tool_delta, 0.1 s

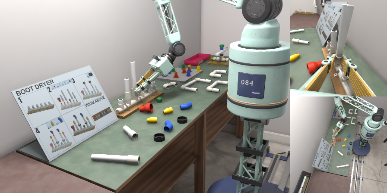R -76 544 1621, -73 57 -37, -45 0 89, 30. Base. Camera 650, -2 34 94, 100 6 0

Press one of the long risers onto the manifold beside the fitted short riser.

R500500500500500500524 B500500500
